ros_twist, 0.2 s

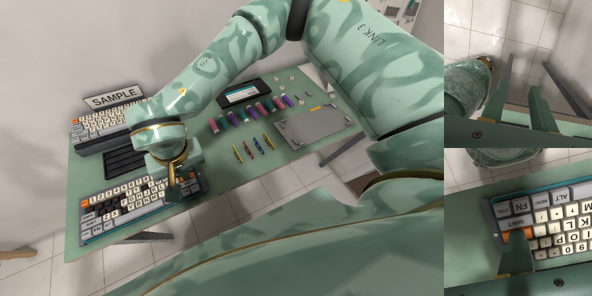R 351 3 42, 0 0 -100, 0 100 0, 0. L 339 452 121, 0 0 -100, 100 1 0, 30. Base. Head -24 60. Camera 176 -27 441, 46 -20 -87, -40 -92 0

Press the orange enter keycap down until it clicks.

right_twist: {linear: {x: 0.006, y: -0.012, z: 0.067}, angular: {x: 0.01, y: -0.02, z: -0.04}}
right_gripper: {position: 0.040}
left_twist: {linear: {x: 0.000, y: 0.000, z: 0.000}, angular: {x: 0.00, y: 0.00, z: 0.00}}
left_gripper: {position: 0.030}
cmd_vel: {linear: {x: 0.000, y: 0.000}, angular: {z: 0.00}}
head: {pan: 0.00, tilt: 0.00}
